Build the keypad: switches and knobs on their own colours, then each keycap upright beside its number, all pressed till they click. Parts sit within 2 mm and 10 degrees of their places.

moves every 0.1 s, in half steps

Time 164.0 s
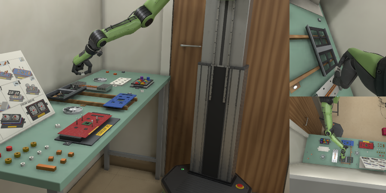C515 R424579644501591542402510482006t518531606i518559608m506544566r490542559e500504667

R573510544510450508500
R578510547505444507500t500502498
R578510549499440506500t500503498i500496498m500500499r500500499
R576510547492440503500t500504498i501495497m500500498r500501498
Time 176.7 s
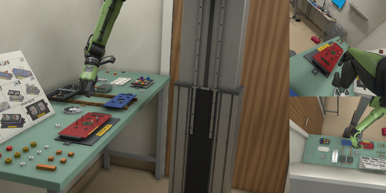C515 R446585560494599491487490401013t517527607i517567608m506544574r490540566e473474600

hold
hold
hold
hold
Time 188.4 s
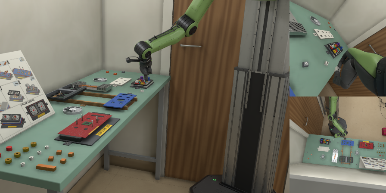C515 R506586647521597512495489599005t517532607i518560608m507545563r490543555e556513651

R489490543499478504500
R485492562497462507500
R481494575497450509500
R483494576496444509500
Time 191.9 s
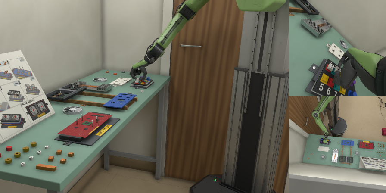C515 R494597695500599516406494534005t517532607i518560608m507545563r490543555e562495699

R500504498
R500504500502500500500
R500504502
Rt499505497
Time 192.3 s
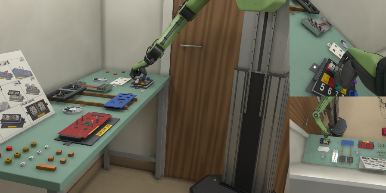C515 R494598695500599516406494534005t517532607i518560608m507545563r490543555e563497698

hold
R500500500
hold
hold
Rt500503498i501496498
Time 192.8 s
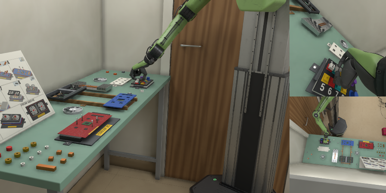C515 R494598695500599516406494534005t517532607i518560608m507545563r490543555e563497698

Rt501500500i500499500
Rt500498500i500502500
Rt500497501i500503500
Rt499496501i499504500
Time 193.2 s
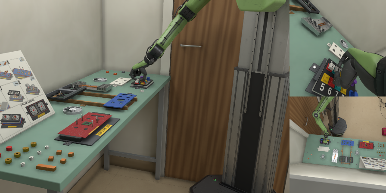C515 R494598695500599516406494534008t517530607i518562608m507545563r490543555e563497698

Rt500498500i499504500m500499503r500499503
Rt500500499m500499506r500497506
Rm500500506r500497507
Rm500500506r500499506
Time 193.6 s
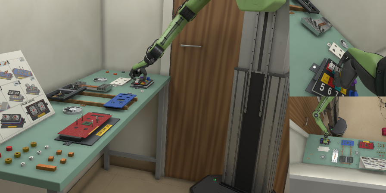C515 R494598695500599516406494534011t517529607i517565608m507544569r490540562e563497698

Ri500500499m500499505r500500504
Rm500499504r500500503
hold
hold
R500492500
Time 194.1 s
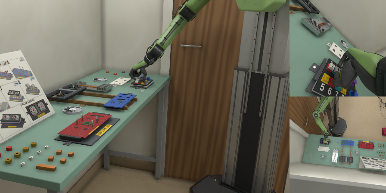C515 R494598695500599516406494534010t517529607i517565607m507543574r490540566e563497698

R500484500498500502500t500504500i500496501
R500484500t500505500
R502490500i501495500
R505496503500504500500i500496500
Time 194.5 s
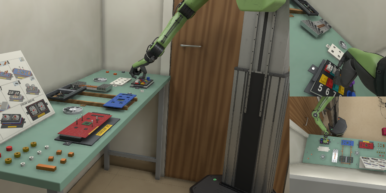C515 R494596695499599516406494534004t517533607i518561608m507543574r490540566e561493700

R505498507500508502500t500501500
Ri500499500
Rt501500498i501497498r500500499
Rt500501499i500500499r500500501
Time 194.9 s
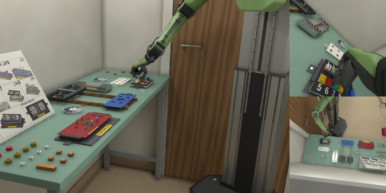C515 R495595696499599516407493537001t518534606i519558607m507543574r490540566e562493700

Rt500504500i500495500r500500501
Ri500496501
Ri500495500
Rt500502500i501496499r500500499
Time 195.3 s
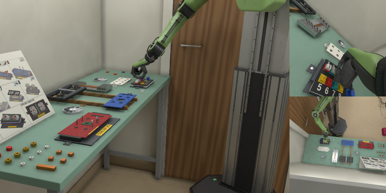C515 R495595696499599516407493537000t517538606i519554608m507543574r490540567e562493700

Rt500502500
Rt500503500i500498500
R500502500502500500500t500504500
R500504500t500500499
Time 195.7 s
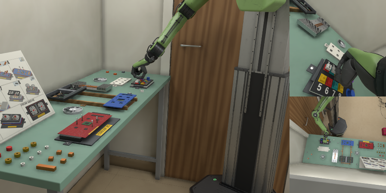C515 R495596696499599517407493537000t517540607i519552608m507543574r490540566e562493700

R500516500504500497500t501502498i501497498m500500499r500500499
R500534500507500495500i501496498m500500497r500500497
R502534500507500495500
R502530500t500504500i500496500m500500497r500500497
